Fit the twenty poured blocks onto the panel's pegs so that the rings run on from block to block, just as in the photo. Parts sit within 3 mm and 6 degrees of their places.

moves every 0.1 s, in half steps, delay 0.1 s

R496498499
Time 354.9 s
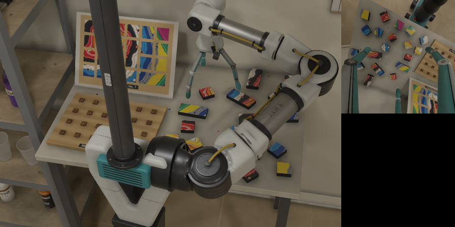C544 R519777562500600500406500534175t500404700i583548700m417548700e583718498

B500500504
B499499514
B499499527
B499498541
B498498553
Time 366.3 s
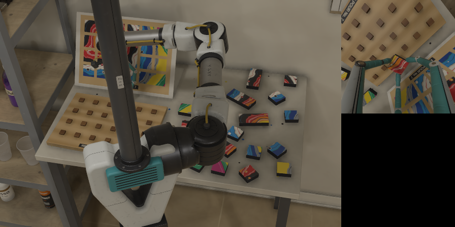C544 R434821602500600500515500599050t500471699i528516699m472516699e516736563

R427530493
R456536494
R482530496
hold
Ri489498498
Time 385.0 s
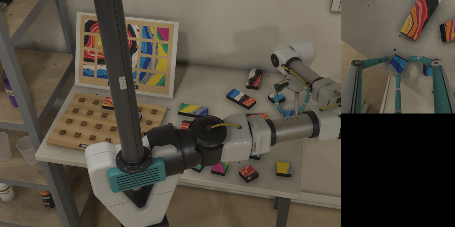C544 R596836578500600500507500600061t500464700i532519700m467519700e605750487

Rt500506499i492495499m508496499
Rt500503500i498499500m502499500
Rt500505500i496497500m504498500
Rt500501500
Rt500505498i491495498m509495498
R497494497t500506498i490495497m510495497
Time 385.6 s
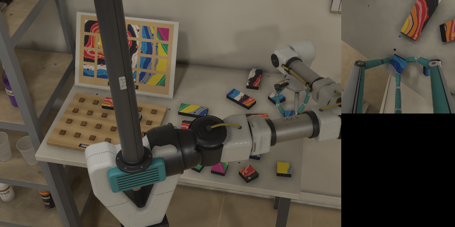C544 R596836578500600500507500600053t500468700i529516700m471517700e605750487

R497472497
R494448498i490497498m510497498
R482422496t500502500i489499498
R464412494500502500500t500501500m510499498
R429422492
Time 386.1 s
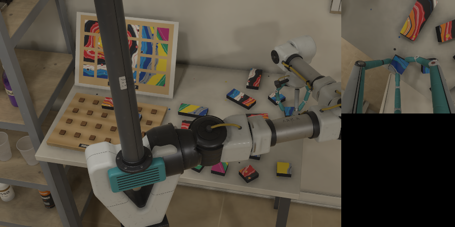C544 R595831578500600500507500600048t500472698i528514699m472514699e605750486

R394440489
R368464486500504500500i490499499m510499499
R354480484500506500500
R348492482i489499498m511499498
R346496481500506500500t500502500i491496498m509496498
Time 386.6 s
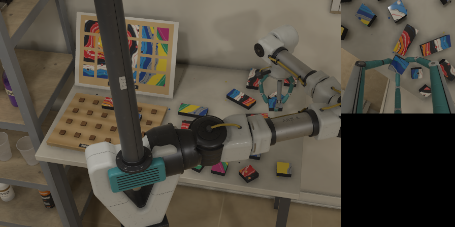C544 R577820577500600501509499600048t500472698i528515699m471515699e604748488

R346496483499508502500
R344496482499508502500
R346498483499508502500t500502499i491498498m509498498
R346498483499508502500
R346498483499508502500
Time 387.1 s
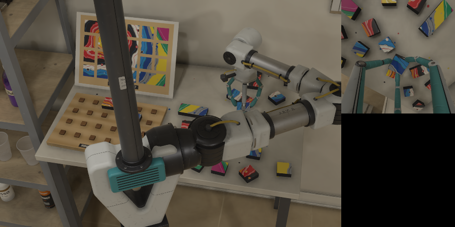C544 R547820574500600500514499599048t500473699i528514699m471514699e601746500

R346496483499508502500
R346498481500508500500
R346498481500508500500
R346498483
R346498483499506502500
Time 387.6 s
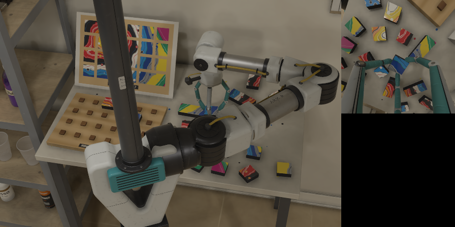C544 R518820572501600500519500598048t500473698i528514699m471515699e592743518

R346498483499508502500
R346496483499508502500
R346496481499508502500
R346498481499508502500i491499498e382424590
R346498481502508501500e374418583
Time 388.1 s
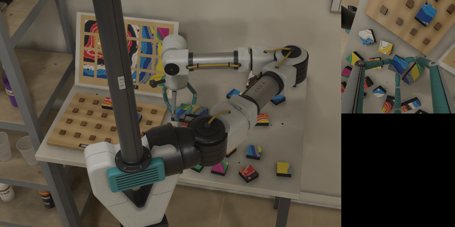C544 R489820569501600500524500597048t500473698i528514699m471515699e574743539

R347496484502506501500e368424575
R348498482502506501500e369462566
R352502483m510498498
R366510485
R387518486
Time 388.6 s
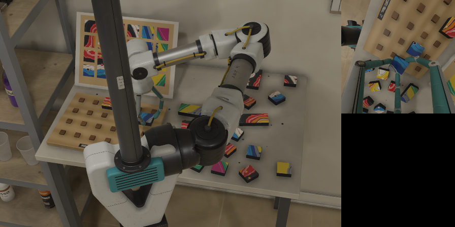C544 R459820566501600500528500596048t500473698i528515699m471515699e548731555

R423530490499502502500i490498498
R456536494
R480528496
R493518496
Rm510498498
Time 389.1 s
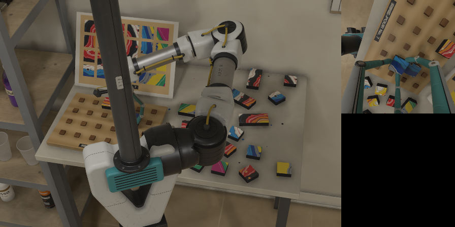C544 R444826565500600499529500596048t500473698i528515699m471515699e534735560

Rt500501500
hold
hold
R501510498
R501520498
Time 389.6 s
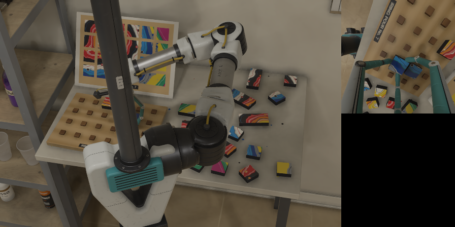C544 R444827565500600500529500596048t500473698i528515699m471515699e534735560

R503524499
R501522498
R499516497
R499512497
R499508497
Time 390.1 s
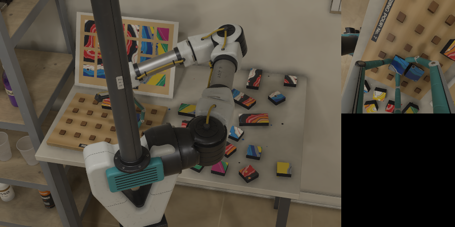C544 R445831565500600500529500596048t500473698i528515699m471515699e534737560

hold
hold
Rm510499498
hold
hold
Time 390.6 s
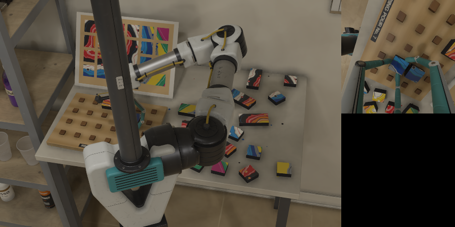C544 R444832565500600500529500596048t500473698i528514699m472515699e534738560

Rt500501500i495499499m505499499
Rt500499500i499500500m500500501
Ri501501500m499500500
Rt500498500i501501500m499501500
Rt500498500i502501500m499501500
Rt500498500i501501500m499501500
Ri501501500m499501500
Rt500497500i500501500m500501500
R499486497t500492501i503503500m497503500
R499462497t500491501i504504500m496503500e508474496
R511442497m496503500
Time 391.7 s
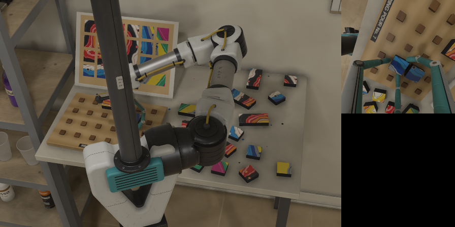C544 R445832565500600500529500596060t500464699i532517699m468518699e534737560

R533432496502502501500
R565440494500506500500
R602456491500508500500
R630472490501512498500
R647486489501514498500e642502433
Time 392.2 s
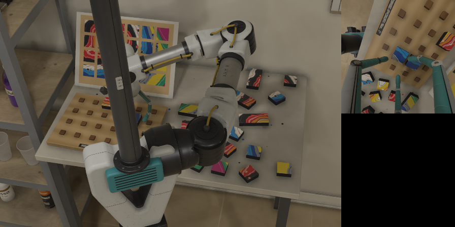C544 R455821564499600500532500595067t500460699i534520699m465520699e548732555

R651492488501516498500e640506420
R651496488498516499500e641512409
R651498488498516499500e638522400
R651498488499516497500e630526391
R653498489501516498500e623530380
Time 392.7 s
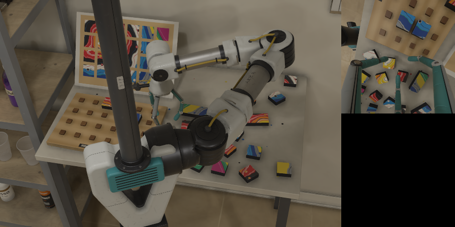C544 R481820563499600500540500592067t500460699i534520699m465520699e570733542

R653498489501516498500
R654498487501518498500
R652498487499518497500
R652500487499516497500
R651502488499514497500
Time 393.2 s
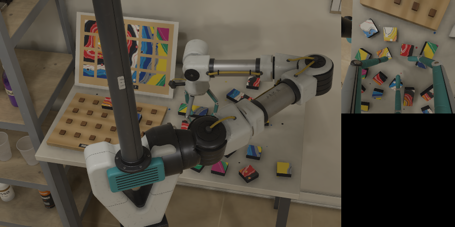C544 R514820561499600500551500586067t500460699i534520699m465520699e595742513

R645510489501512498500
R630522490501510498500
R600534491
R561546493
R530542497
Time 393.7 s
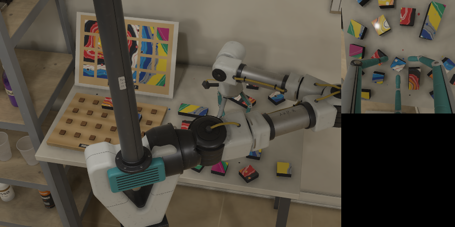C544 R539824560499600500557500582067t500460699i534520699m465520699e603748493

R509528497
hold
hold
R499500497
hold
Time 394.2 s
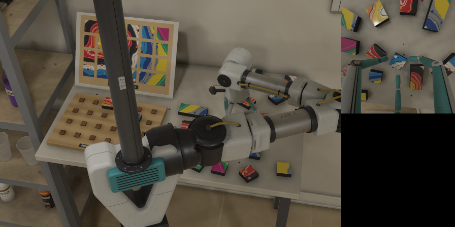C544 R542829559500600500557500582067t500460699i534520699m465520699e603748492

hold
hold
R500516500
R500536500
R500544500
R500540500t500503500i498499500m502499500
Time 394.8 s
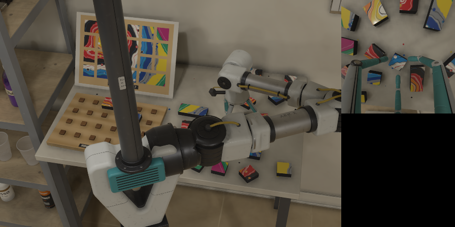C544 R542832560500600500557500582067t500460699i534520699m465520699e603748492

R499524497t500508500i493496500m507496500
R499512497t500501500i499500500m501500500
Rt500505499i493496499m507496499
Rt500502500i498499500m502499500
Rt500504500i496498500m504498500
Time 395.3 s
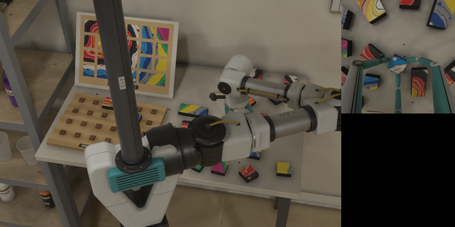C544 R542836560500600500557500582054t500467699i529516699m470517699e603748493

Rt500504501i501501501m499501501
Rm499501500
Rt500503499i495497499m506497499
Rt500506498i488493497m512493497
R499494497
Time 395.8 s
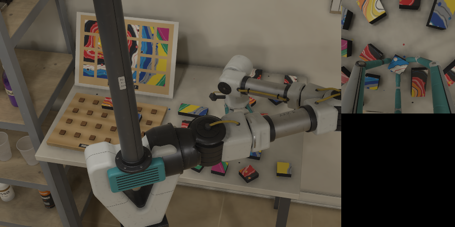C544 R542836560500600500557500582050t500471699i528515699m471516699e603748493

R499472497i490496498m510495498
R494448498i490497498m511497498
R484424499500498500500
R464414501500492500500i489497498
R429424504500480500500i489498498m511497498
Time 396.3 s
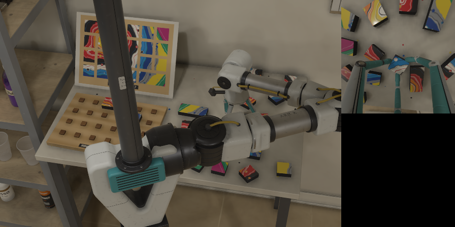C544 R541829560500600500557500582048t500473698i528514699m472515699e603748492

R394440507500466500500
R367464509498450499500
R354480509498434499500
R346492506498424499500m511498498
R344496506500418500500
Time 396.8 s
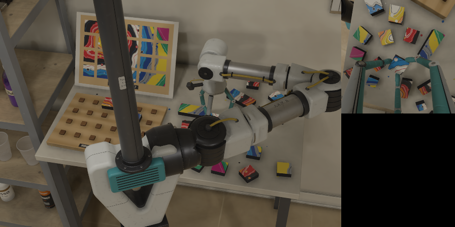C544 R520820562500600500532500595048t500473698i528515699m471515699e597744509

R345496504500416500500
R344496500499414502500
R345496498499414502500t500502500
R344498493499414502500
R345498491501414503500
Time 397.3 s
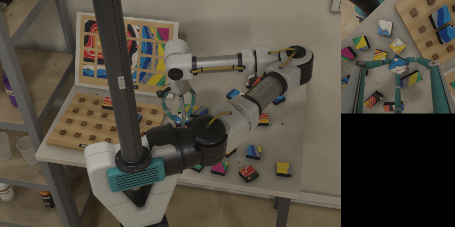C544 R491820563501600500476501597048t500473699i528515699m472515699e579741534

R344498487501416503500e370432588
R346498483501416503500e363426577
R349496480502416501500
R350498476500416500500
R349498474500418500500i489498498m512498498
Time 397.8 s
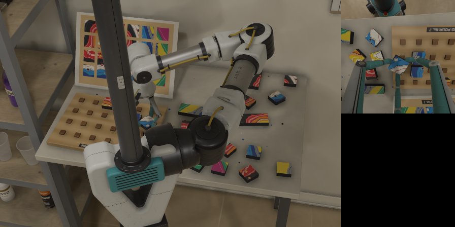C544 R458820560501600500424500565048t500473699i528515699m472515699e547731555

R349500474499426502500
R352502470499440502500e360500534
R366510473499458502500i488498498
R388518476501474503500
R423530483502486501500t500501500
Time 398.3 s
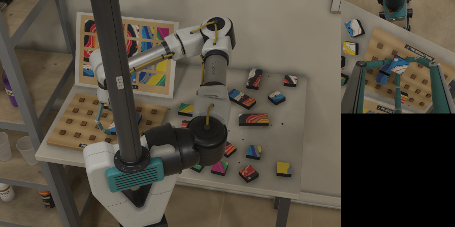C544 R431822556501600500405501531048t500473699i528515699m472516699e521731562

R457536490i488498498
R481530494
hold
hold
R499500497499500502500
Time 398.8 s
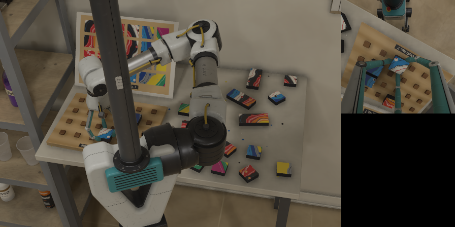C544 R426827555501600500404501529048t500473699i528515699m472516699e515734563

hold
hold
R501510496
R504520493
R504526493
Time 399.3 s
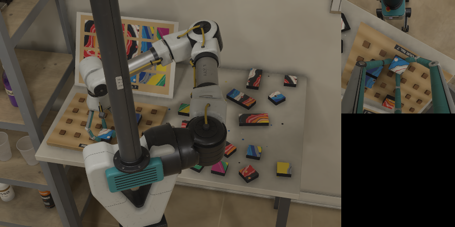C544 R426827555500600500404500529048t500473699i528515699m472516699e515735563

R501522496
R501516498
R499514497
hold
hold
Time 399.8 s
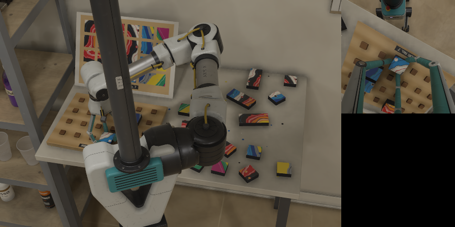C544 R427832555500600500404500529048t500473699i528515699m472516699e516738563

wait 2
Rt500501500i491499499m509498499
Rt500501500i497500500m503499500
Rt500499500i501500500m499500500
Rt500498500i501501500m499501500
Rt500498500i502501500m499501500
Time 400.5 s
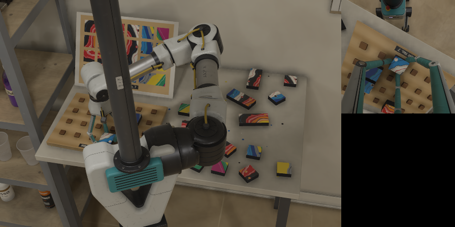C544 R427832554500600500404500529051t500472699i529516700m470516700e515738563

Rt500497500i502502500m498502500
hold
Rt500497500
R499494497t500495500m499501500
R499474497t500491500i504503500m496503500
R502452501m497502500
R522436509500502500500e530460493
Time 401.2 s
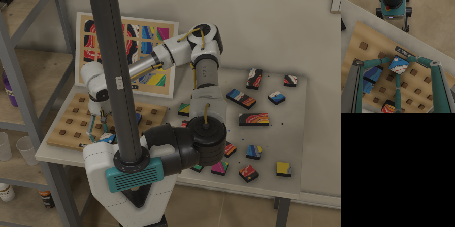C544 R427831554500600500404500529064t500462699i533519700m466519700e516736563

R546434519
R581448535500506500500
R611464547500508500500
R631480558501510498500
R640490561501512498500e636500463
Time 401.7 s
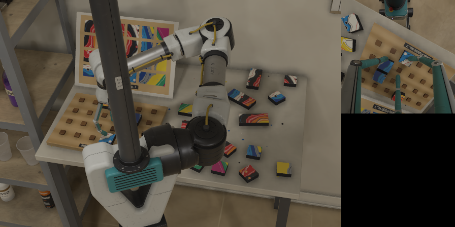C544 R439821560499600500405499532067t500460699i535520700m465520699e533731560

R642496561501514498500e630504456
R641498563501516498500e626506451
R639498563501518498500e623512446
R641498563501518498500e616510441
R642498561501518498500
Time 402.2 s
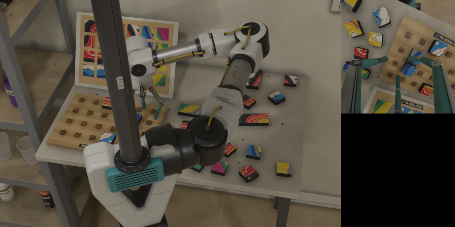C544 R466820573500600500409500541067t500460699i535520700m465520699e557733551

R642496561501516498500
R641496563501516498500
R643498564500516500500
R643498564500518500500e575514438
R644498562501518498500e565512441
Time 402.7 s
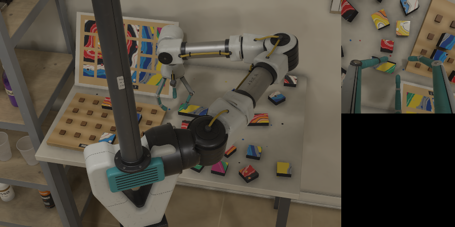C544 R491820584500600500413500550067t500460699i535520700m465520699e572735541

R642496561501518498500e555510447
R642498561501518498500e547512452
R641498563501516498500e539512458
R641496563501516498500e533510464
R641496563501516498500e527508469
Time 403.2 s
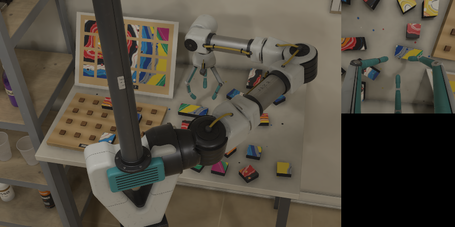C544 R522820598499600500420500560067t500460699i535520700m465520699e584737529

R641496563501516498500
R644498562503514499500
R642500561503512499500
R634508559503510499500
R624518553
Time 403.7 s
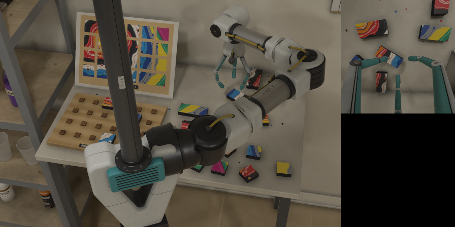C544 R549820611499600500426500568067t500460699i535520700m465520699e586739526

R590532540501504498500e489508515
R558540523
R529534509
hold
hold
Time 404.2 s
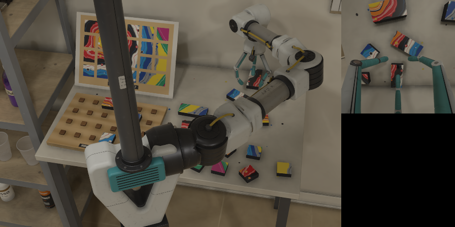C544 R564826617499600499428500569067t500460699i535520700m465520699e585740528

hold
hold
R501506504494500500500
R504516508487500502500
R503524509484500505500
